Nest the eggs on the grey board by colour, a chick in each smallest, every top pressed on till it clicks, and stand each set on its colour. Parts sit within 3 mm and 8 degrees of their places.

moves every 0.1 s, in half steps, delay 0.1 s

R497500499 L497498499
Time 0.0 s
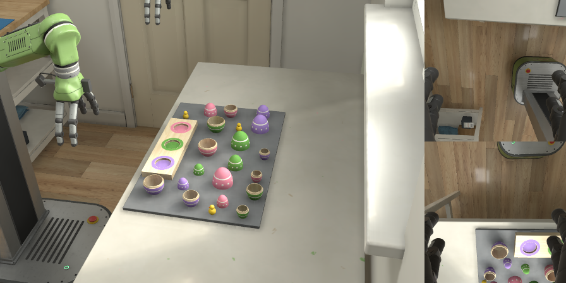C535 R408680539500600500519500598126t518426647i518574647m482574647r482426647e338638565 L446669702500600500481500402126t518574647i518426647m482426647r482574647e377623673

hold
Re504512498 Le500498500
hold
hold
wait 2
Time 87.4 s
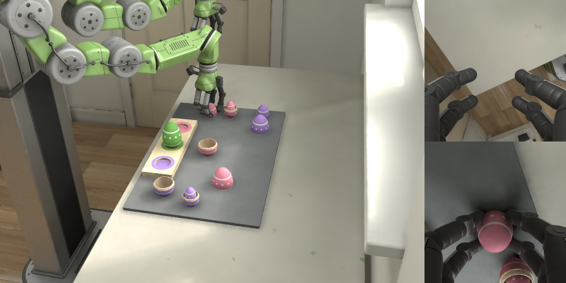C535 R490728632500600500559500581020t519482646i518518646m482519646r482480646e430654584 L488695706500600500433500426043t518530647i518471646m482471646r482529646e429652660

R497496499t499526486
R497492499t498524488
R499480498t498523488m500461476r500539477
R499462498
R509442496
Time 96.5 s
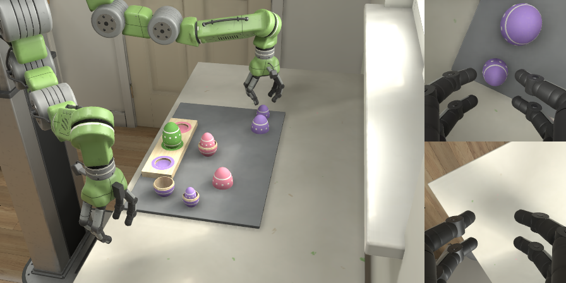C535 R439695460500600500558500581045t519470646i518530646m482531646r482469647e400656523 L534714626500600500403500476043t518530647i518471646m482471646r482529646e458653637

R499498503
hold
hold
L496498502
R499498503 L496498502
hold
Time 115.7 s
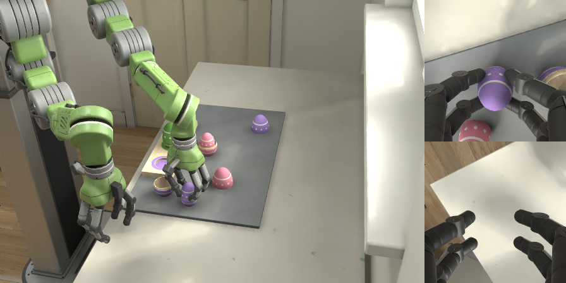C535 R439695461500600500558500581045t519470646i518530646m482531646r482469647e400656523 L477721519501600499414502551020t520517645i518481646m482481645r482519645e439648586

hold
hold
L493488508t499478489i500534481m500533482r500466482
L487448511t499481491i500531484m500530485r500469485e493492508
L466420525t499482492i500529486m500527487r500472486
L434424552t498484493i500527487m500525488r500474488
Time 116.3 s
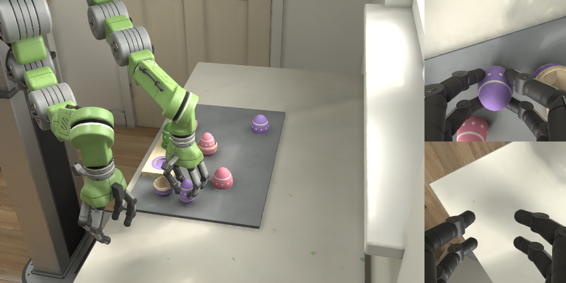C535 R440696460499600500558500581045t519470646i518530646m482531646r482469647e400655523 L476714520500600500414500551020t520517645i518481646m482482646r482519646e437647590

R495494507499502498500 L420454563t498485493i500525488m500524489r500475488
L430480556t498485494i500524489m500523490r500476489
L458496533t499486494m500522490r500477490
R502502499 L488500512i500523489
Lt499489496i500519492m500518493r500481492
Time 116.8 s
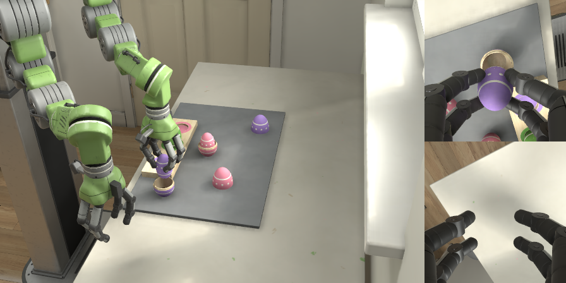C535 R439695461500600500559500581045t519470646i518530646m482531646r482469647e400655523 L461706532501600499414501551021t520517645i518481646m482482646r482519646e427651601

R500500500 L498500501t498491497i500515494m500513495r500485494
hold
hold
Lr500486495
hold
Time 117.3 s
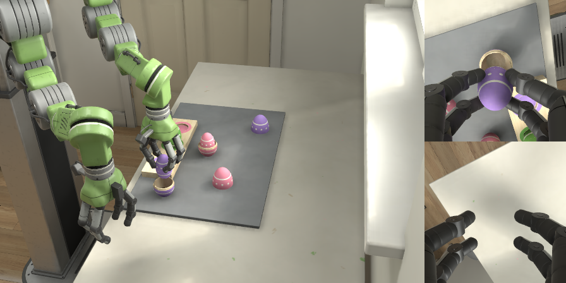C535 R439695461500600500559500581045t519470646i518530646m482531646r482469647e400656523 L461707532500600500414500552021t519518646i518481646m482481646r482519646e427650601

hold
L494516496
L489534490
L490544494
L495544498t499490496m500514495r500484494
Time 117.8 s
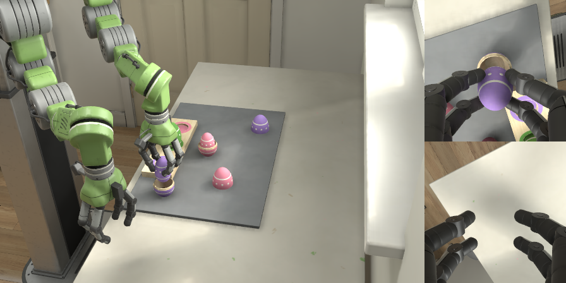C535 R439695461500600500559500581045t519470646i518530646m482531646r482469647e400656523 L459712530500600500414500552021t519518646i518481646m482481646r482519646e427653600

L497536504i500514494m500513495r500486494
L499524503
L499512503i500514495r500486495
hold
hold
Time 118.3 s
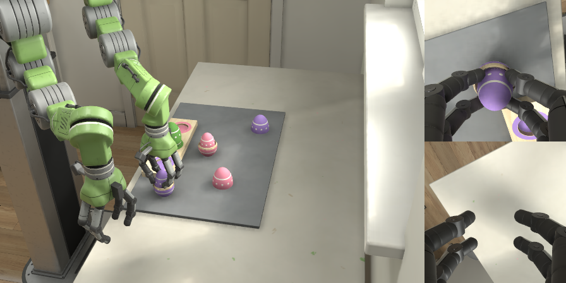C535 R439695461500600500559500581045t519470646i518530646m482531646r482469647e400656523 L459719530500600500414500551021t519518645i518481646m482481646r482519646e427655600

hold
hold
Lt499493497i500511496m500510496r500489496
L499498503500502500500t500498499i500504499m500504499r500496499
L499498503500504500500t500501500i500499500m500499500r500501500
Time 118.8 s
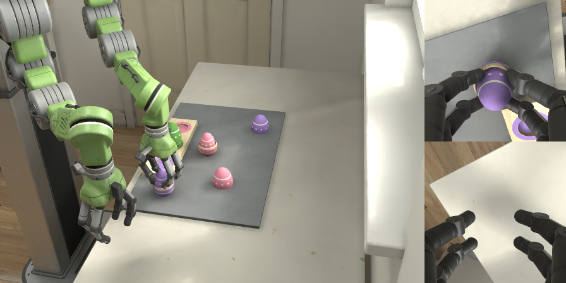C535 R439695461500600500559500581045t519470646i518530646m482531646r482469647e400656523 L459719530500600500414500552022t519518645i518480646m482481645r482519646e427655600

Lt500501500i500499500m500499500r500501500
L499498503500502500500t500502500i500498500m500498500r500502500
L499498503500504500500t500502500i500498500m500498500r500502500
L498496501t499506500i500494500m500494500r500506500
L498488501500502500500t499513500i500487500m500487500r500512500
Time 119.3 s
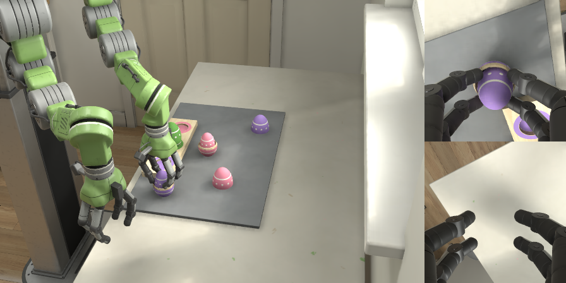C535 R439695461500600500559500581045t519470646i518530646m482531646r482469647e400656523 L459719530500600500416500554028t520521646i518477646m482478646r482522646e427655600

L499468503500502500500t499515501i500486501m500485501r500514501
L504448505
L529448510i500495500r500506500
L563460516500498500500r500503500e530484494
L596480524500496500500
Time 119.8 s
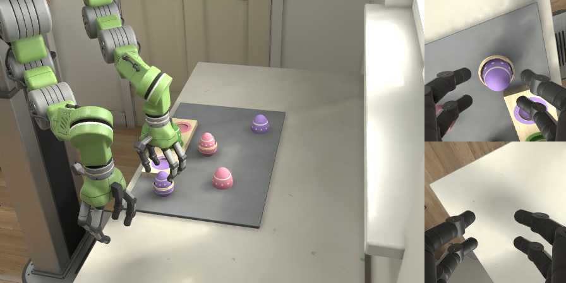C535 R439695461500600500559500581045t519470646i518530646m482531646r482469647e400656523 L463709531500600500417500555058t519537647i518463647m482463647r482536647e430651600

L619492529500496500500
L627498532500496500500
L621502530499496498500
L591514523
L556526515499498498500
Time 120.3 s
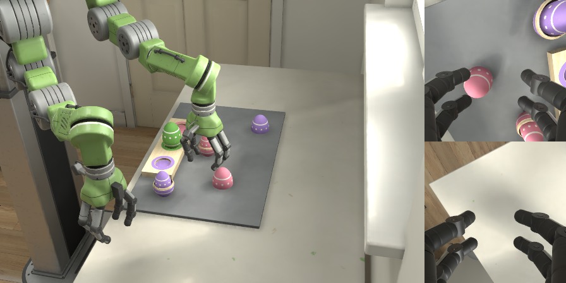C535 R439695461500600500559500581045t519470646i518530646m482531646r482469647e400656523 L494708538499600500415499552058t519537647i518463647m482463647r482537647e447646597

L525520510
hold
L498498501
hold
L498504501
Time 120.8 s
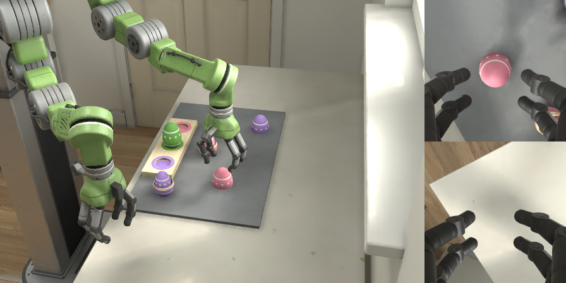C535 R439695461500600500559500581045t519470646i518530646m482531646r482469647e400656523 L500712539500600500414500551058t519537647i518463647m482463647r482537647e449647597

L496524502
L496546502
L497556504
L497556504499500498500
L497546504
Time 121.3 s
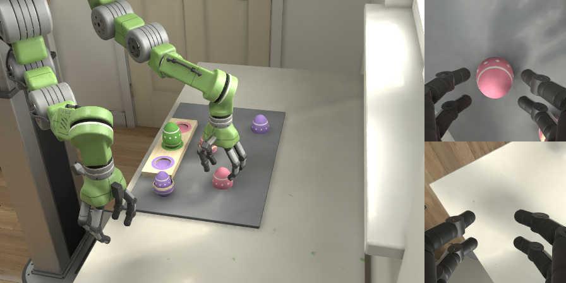C535 R439695461500600500559500581045t519470646i518530646m482531646r482469647e400656523 L500723539500600500414500551058t519537647i518463647m482463647r482537647e449651597

L497532504
L498516501
hold
hold
hold
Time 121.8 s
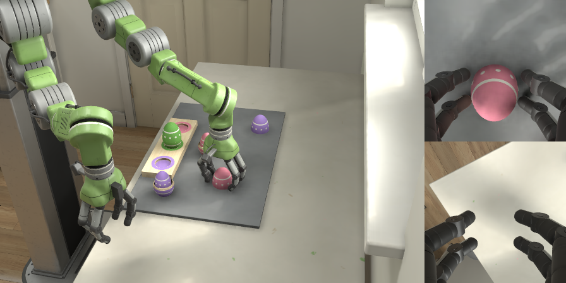C535 R439695461500600500559500581045t519470646i518530646m482531646r482469647e400656523 L499728539500600500414500551058t519537647i518463647m482463647r482537647e449653597

hold
Lt500497500i500503500m500503500r500497500
Lt500492500i500508500m500509500r500491500
Lt500488500i500512500m500512500r500488500
Lt500488500i500512500m500512500r500488500
Lt500497499i500504499m500504499r500496499
Lt500487495i500519493m500521493r500481493
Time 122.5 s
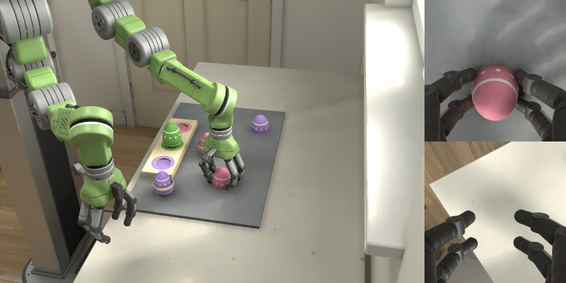C535 R439695461500600500559500581045t519470646i518530646m482531646r482469647e400656523 L499728539500600500414500551039t519527646i518472646m482472646r482528646e449653597

Lt500476490i500535485m500536484r500465485
Lt500470487i500541480m500542479r500458479
Lt499472488m500541480r500459480
L499494503i500539481m500540481
L499486503
L498466505
L495446513
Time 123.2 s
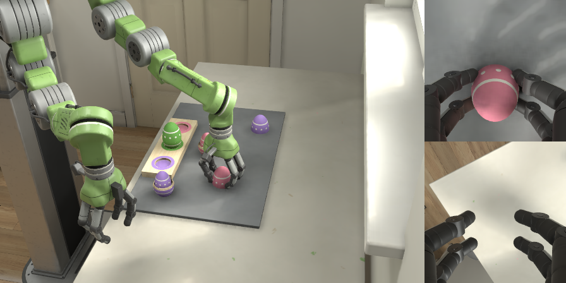C535 R439695461500600500559500581045t519470646i518530646m482531646r482469647e400656523 L499725539500600500414500552037t519526645i518473646m482473646r482527646e448652597

L489428532e485498525
L484420554
L477434582
L473456604
L469476615
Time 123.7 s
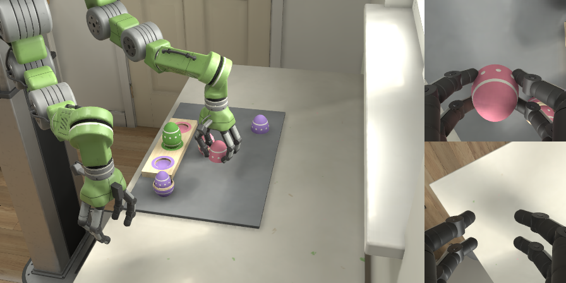C535 R439695461500600500559500581045t519470646i518530646m482531646r482469647e400656523 L495708556501600499414501551037t519526645i518473646m482473646r482527646e440653611

L471490614
L476498596
L481500571
L490502538
hold
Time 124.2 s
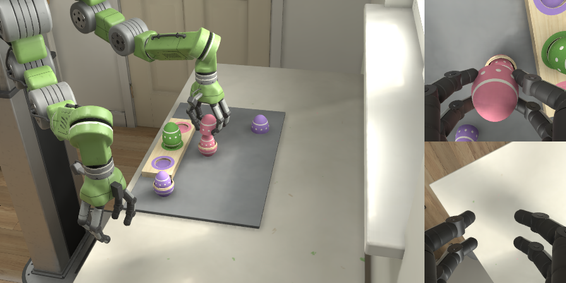C535 R439695461500600500559500581045t519470646i518530646m482531646r482469647e400656523 L490706576501600499414501551037t519526645i518473646m482473646r482527646e430657625

L499500503
hold
L496500502
L492512497
L489528490
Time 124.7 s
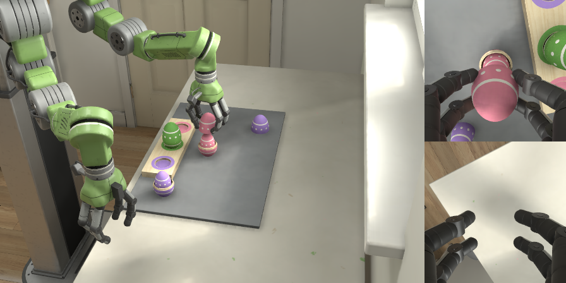C535 R439695461500600500559500581045t519470646i518530646m482531646r482469647e400656523 L490707576500600500414500551037t519526645i518473646m482473646r482527646e430657625

L490546494
L495554498
L499546503
L499530503
L497522504
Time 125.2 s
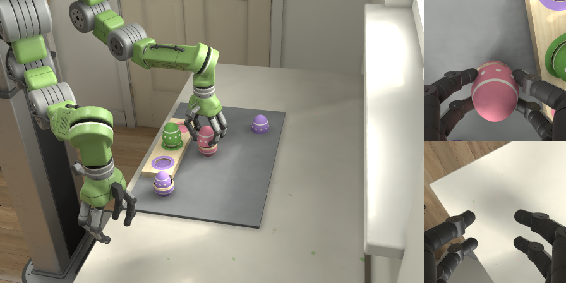C535 R439695461500600500559500581045t519470646i518530646m482531646r482469647e400656523 L489719575500600500414500552037t519526645i518473645m482473646r482527646e430662625

L494524505
L490528507
L493528508
L493528508
hold
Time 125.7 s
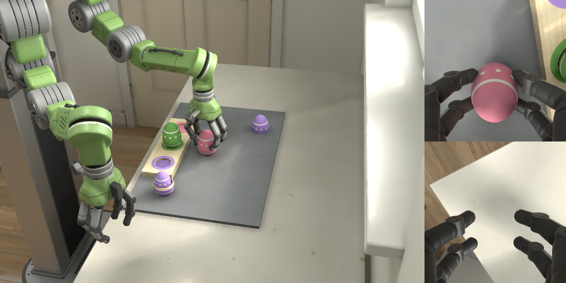C535 R439695461500600500559500581045t519470646i518530646m482531646r482469647e400656523 L488720575502600499414502551037t519525645i518473645m482472645r482526645e429663625

hold
L493490508e499502503
L490458516e495494504
L473438544
L446442582
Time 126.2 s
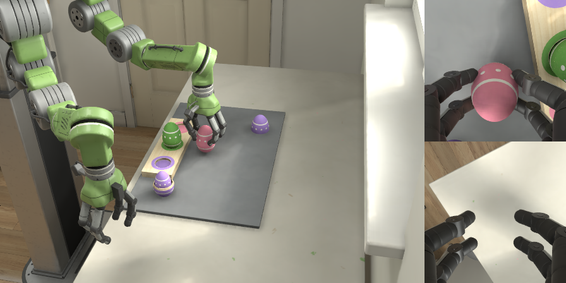C535 R440696460500600500559500581045t519470646i518530646m482531646r482469647e400655523 L484712581500600500414501552037t519526645i518473645m482473646r482526645e426662628

L427462606e420500570
L423480613e414506570
L433494597e423504557
L451498573
L475500541
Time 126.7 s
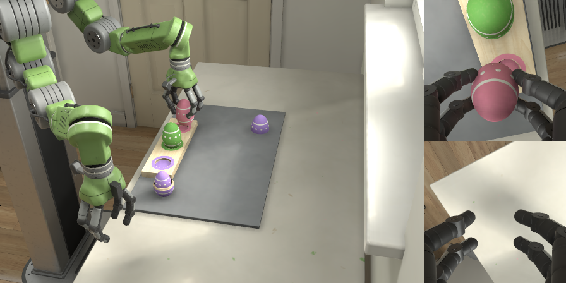C535 R439695461500600500559500581045t519470646i518530646m482531646r482469647e400656523 L468709605501600499414501551037t519526645i518473645m482473646r482526645e405663645

L492500515
hold
hold
hold
L491522495t499475490i500537483m500538483r500463483
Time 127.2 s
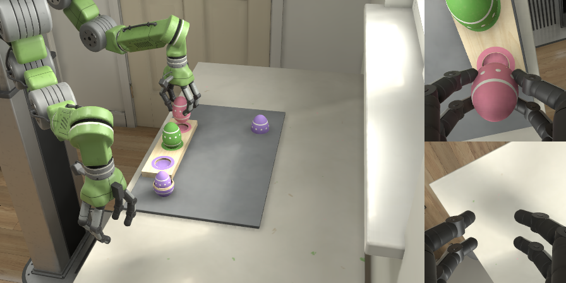C535 R439695461500600500559500581045t519470646i518530646m482531646r482469647e400656523 L468709606500600500414500551037t519526645i518473645m482473646r482526645e404662646

L487542491t499478492i500533486m500534486r500467486
L490538494t499480493i500530488m500531488r500470488
L496520497500498500500t499482494i500528490m500529490r500472490
L498508501t499483495i500526491m500527491r500473491
Li500525491m500526491r500474491
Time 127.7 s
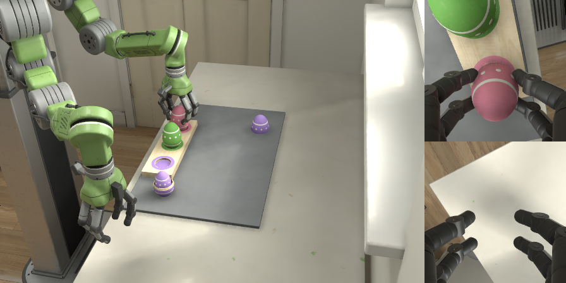C535 R439695461500600500559500581045t519470646i518530646m482531646r482469647e400656523 L467716604500600500414500551037t519526646i518473646m482472646r482527646e403665646

Lt499484495i500524492m500525492r500475491
Li500523492m500524492
L498500501t500488496i500518495m500518495r500481494
Lt500496499i500506499m500506499r500493499
L498500501500498500500t500501500i500499500m500499500r500501500
L499498503500496500500t500501500i500499500m500499500r500501500
Lt500502500i500499500m500499500r500501500
L498498501500496500500t500502500i500499500m500499500r500502500
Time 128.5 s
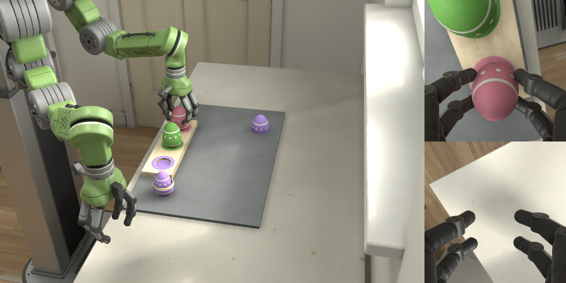C535 R439695461500600500559500581045t519470646i518530646m482531646r482469647e400656523 L467716604500600500413500549042t519529646i518471646m482470646r482529646e403665646

Lt499506500i500495500m500495500r500505500
L498496501500498500500t499510500i500490500m500490500r500510500
L499490503500498500500t499508500r500508500
L499466503i500495500m500495500
L501440502m500499500
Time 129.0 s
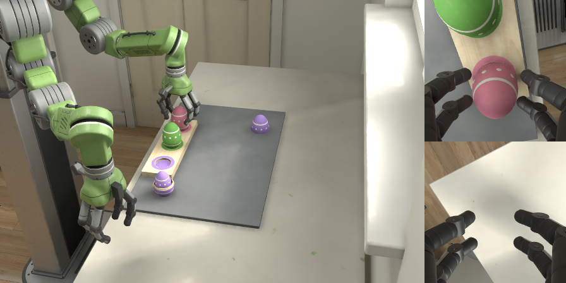C535 R439695461500600500559500581045t519470646i518530646m482531646r482469647e400656523 L467715604500600501412499547060t518538646i518462646m482461646r482538646e404663646

L517432503
L542440504
L582458505
L616474506500502500500
L632488507
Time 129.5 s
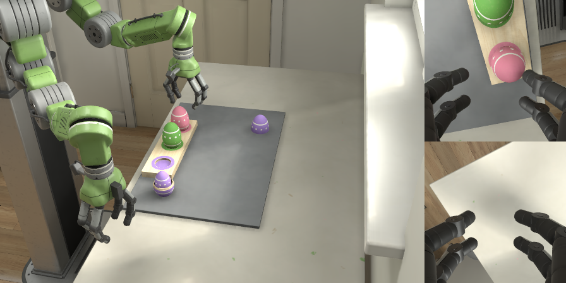C535 R439695461500600500559500581045t519470646i518530646m482531646r482469647e400656523 L479700605499600501412499547061t518539646i518461646m482461646r482539646e417656639

L635496508499502498500
L635498508498504496500
L632502507
L628518507
L618536505500502496500
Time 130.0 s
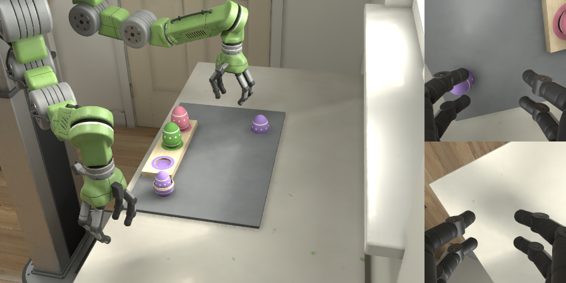C535 R439695461500600500559500581045t519470646i518530646m482531646r482469647e400656523 L518701606498600500413499549061t518539646i518461646m482461646r482539646e447653630

L582552505
L542558504500504496500
L512540503
L501514502
L498502501
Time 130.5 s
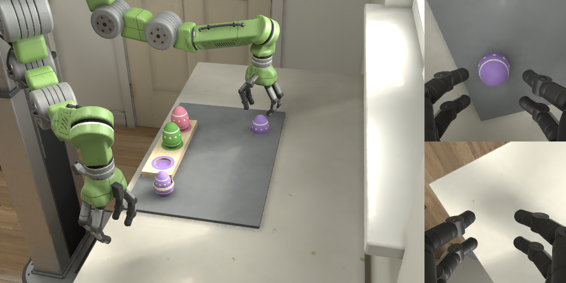C535 R439695461500600500559500581045t519470646i518530646m482531646r482469647e400656523 L531711606499600500414499551061t518539646i518461646m482461646r482539646e457654629

hold
L498506501r500499500
L498526501t500496500i500506500m500506500r500494500
L496548502t500499500i500501500m500501500r500499500
L496556502t500496500i500506500m500506500r500494500
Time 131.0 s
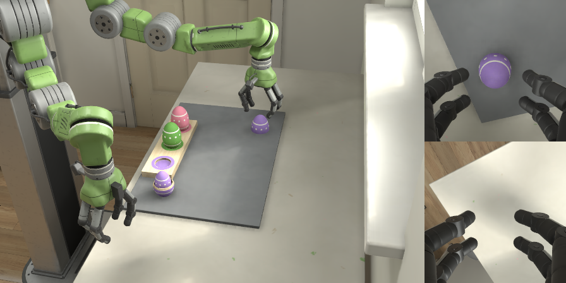C535 R439695461500600500559500581045t519470646i518530646m482531646r482469647e400656523 L530717606500600500414500551056t518537646i518464646m482464646r482536646e456657629

L496556502t500501500i500498500m500499500r500502500
L498546501
L499532503m500497500
L499516503
hold
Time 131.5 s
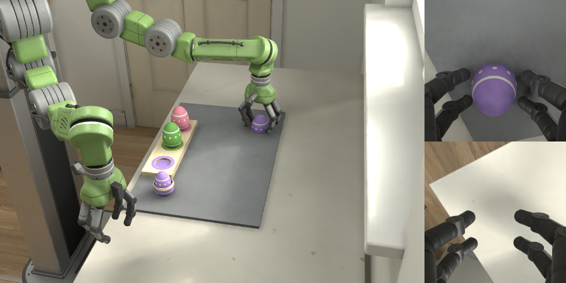C535 R439695461500600500559500581045t519470646i518530646m482531646r482469647e400656523 L530728607500600500414500551059t518537646i518463646m482463646r482537646e456661629

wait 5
L498500501
hold
L498498501
hold
Lt500498500i500503500m500503500r500497500
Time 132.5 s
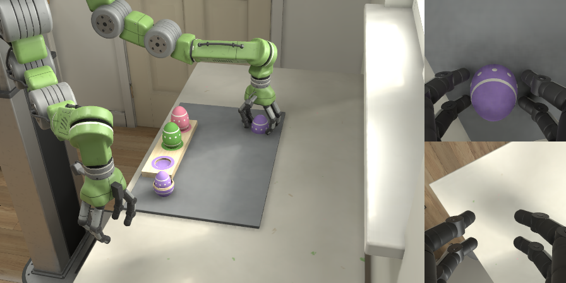C535 R439695461500600500559500581045t519470646i518530646m482531646r482469647e400656523 L530728606500600500414500551059t518537646i518463646m482463646r482537646e456661629

Lt500492500i500508500m500508500r500492500
Lt500489500i500512500m500512500r500488500
Lt500489500i500512500m500512500r500488500
Lt500496500i500504500m500504500r500496500
Lt500490497i500516495m500516495r500484495
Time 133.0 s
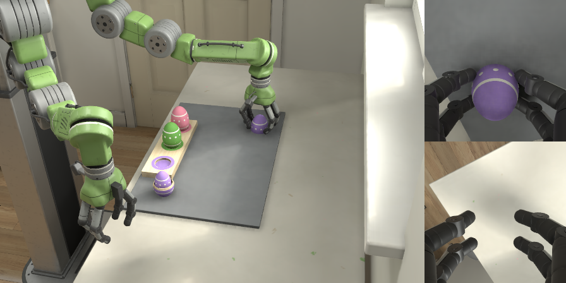C535 R439695461500600500559500581045t519470646i518530646m482531646r482469647e400656523 L530728606500600500414500551042t518529647i518471647m482471647r482529647e456661629

L498500501t500479492i500532487m500532487r500468487
Lt500470487i500542479m500542479r500458479
Lt500471488i500541480m500541480r500459480
L498494501i500540481
L498486501r500460481
L494466496t499473489
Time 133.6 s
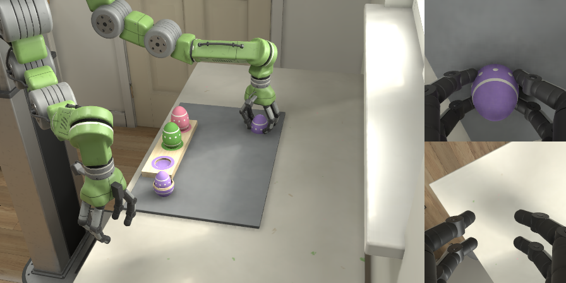C535 R439695461500600500559500581045t519470646i518530646m482531646r482469647e400656523 L530727606500600500414500551038t519527646i518473646m482473646r482527646e456660629

L484448485
L465436464
L443436441
L427446422
L417460411
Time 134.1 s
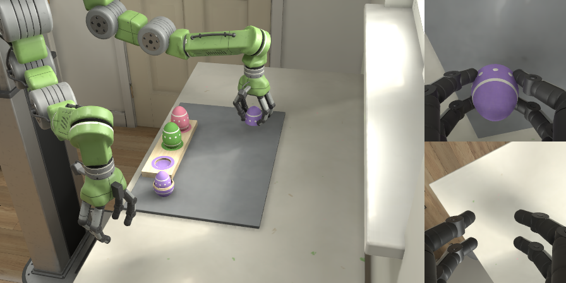C535 R439695461500600500559500581045t519470646i518530646m482531646r482469647e400656523 L521713597501600500414501551038t519527646i518473646m482473646r482527646e448657626

L414474409499500503500
L413480407
L412486405
L412492405
L410496406
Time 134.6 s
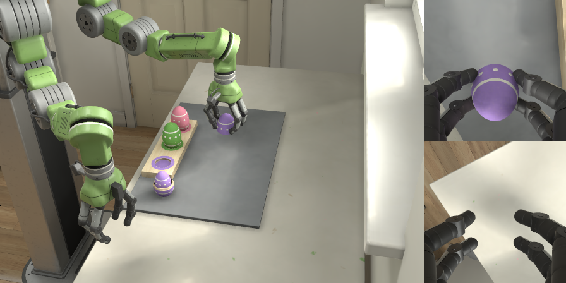C535 R439695461500600500559500581045t519470646i518530646m482531646r482469647e400656523 L499707572501600500414500551038t519527646i518473646m482473646r482527646e437654618

L410496406
L413496407
L413498407
L413500407
L414500410
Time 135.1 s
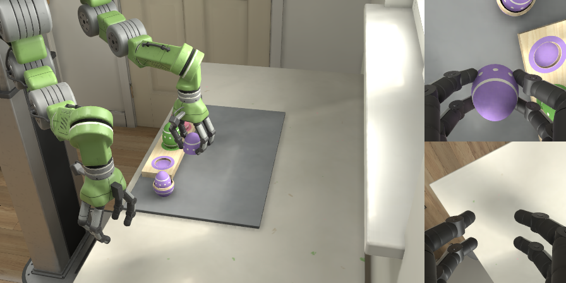C535 R439695461500600500559500581045t519470646i518530646m482531646r482469647e400656523 L475707546500600501414500551038t519527646i518473646m482473646r482527646e430651608

L429498426
L447498446
L471498472
hold
L499498503
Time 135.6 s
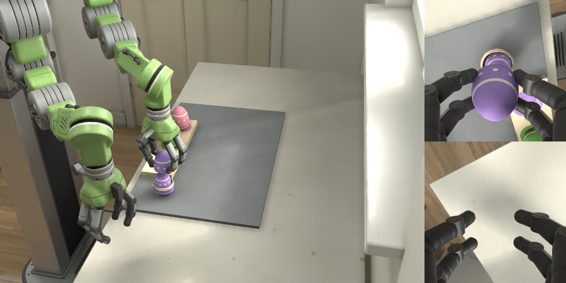C535 R439695461500600500559500581045t519470646i518530646m482531646r482469647e400656523 L461707531500600501414500551038t519527646i518473646m482473646r482527646e428648601

hold
hold
hold
L491512495
L487526491
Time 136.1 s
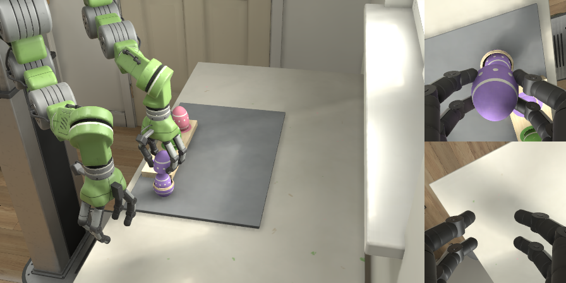C535 R439695461500600500559500581045t519470646i518530646m482531646r482469647e400656523 L461708531500600500414500551038t519527646i518473646m482473646r482527646e428649601

L488544494
L496552500
L499546503
L499530503
L498522505
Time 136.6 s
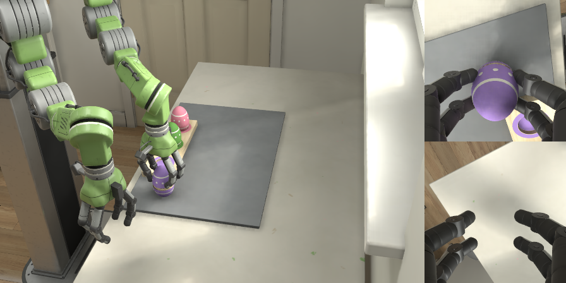C535 R439695461500600500559500581045t519470646i518530646m482531646r482469647e400656523 L459719530500600500414500551038t519527646i518473646m482473646r482527646e427653600

L495524507
L495528509
L495526509
L495526509
hold
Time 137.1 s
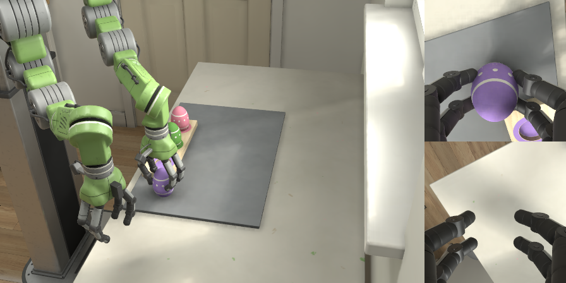C535 R439695461500600500559500581045t519470646i518530646m482531646r482469647e400656523 L459720530501600499414501551038t519526645i518472646m482473646r482527645e427654601

hold
L497494508
L499464512
L500442536
L495438571
L490458603
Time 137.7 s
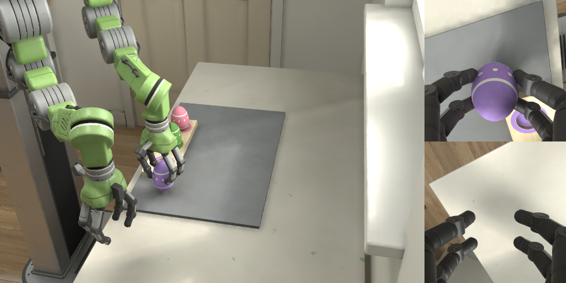C535 R440696460500600500559500581045t519470646i518530646m482531646r482469647e400656523 L459713535500600500414500551038t519526645i518473646m482473646r482527645e425652608

L491478615
L492492599
L495498573
L497500539
L498500514
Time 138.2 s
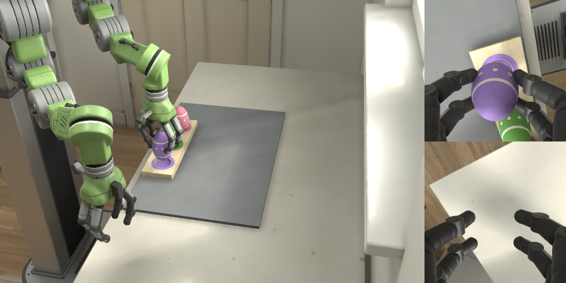C535 R439695461500600500559500581045t519470646i518530646m482531646r482469647e400656523 L458709559500600499414500551038t519526645i518473646m482473646r482527645e418653625

hold
hold
L492522497t500475490i500538483m500538483r500463483
L488544493t500478492i500534486m500534486r500467486
L490540494t500480493i500531488m500531488r500470488
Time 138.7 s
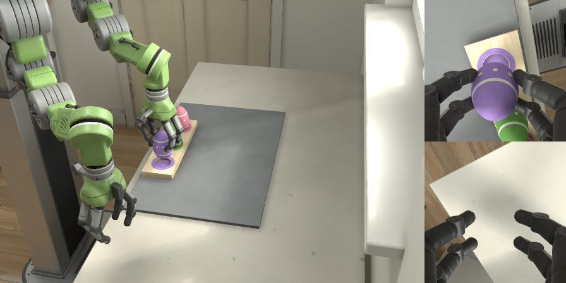C535 R439695461500600500559500581045t519470646i518530646m482531646r482469647e400656523 L456714558500600500414500551038t519526645i518472646m482473646r482527645e418655625

L497520499t499482494i500529490m500529490r500472490
L499508503t499483494i500527490m500527490r500473490
Lt499484495i500526491m500526491r500474491
Li500525491m500525491r500475491
Li500525492r500476492
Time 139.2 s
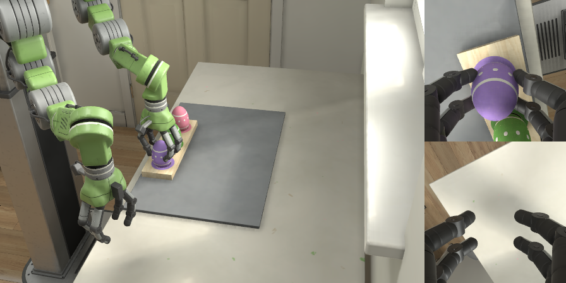C535 R439695461500600500559500581045t519470646i518530646m482531646r482469647e400656523 L456717558500600500414500551039t519527646i518472646m482472646r482527646e418656625

L498498501t500488497i500519495m500519495r500482495
L498498501500498500500t500496499i500507499m500507499r500493499
L498498501500496500500t500501500i500499500m500499500r500501500
Li500499500m500499500
L499500503500498500500t500501500i500498500m500498500r500501500
L499500503500496500500t500502500i500498500m500498500r500502500
